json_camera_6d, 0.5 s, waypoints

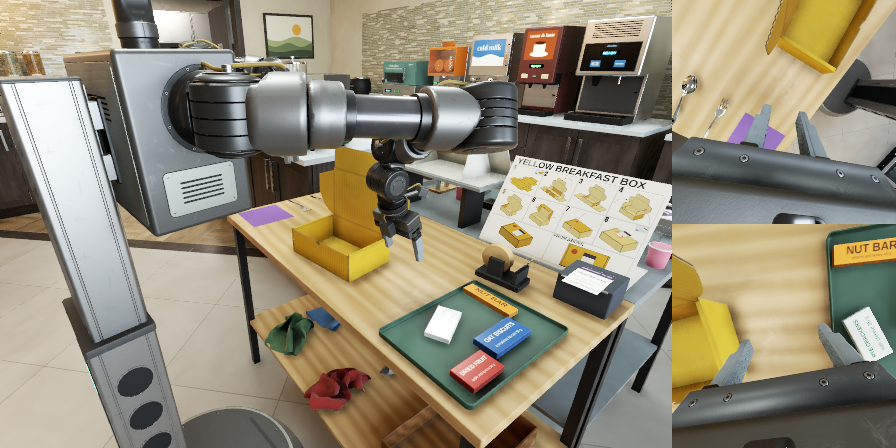R 172 63 935, 28 76 59, 65 30 -70, 88. L -151 -220 1250, 18 95 24, -54 30 -78, 34. Base. Camera 1349, -2 -91 -41
{"right": {"position": [0.172, 0.063, 0.935], "rotation": [0.707, -0.577, 0.409, 0.649, 0.300, -0.699], "gripper": 0.088}, "left": {"position": [-0.151, -0.220, 1.250], "rotation": [0.818, -0.016, -0.575, -0.544, 0.300, -0.783], "gripper": 0.034}, "base": [0.000, 0.000, 0.000]}

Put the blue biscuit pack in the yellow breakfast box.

{"right": {"position": [0.295, 0.138, 0.813], "rotation": [0.777, -0.457, 0.433, 0.598, 0.321, -0.734], "gripper": 0.088}, "left": {"position": [-0.151, -0.220, 1.251], "rotation": [0.818, -0.016, -0.575, -0.544, 0.300, -0.783], "gripper": 0.034}, "base": [0.000, 0.000, 0.000]}
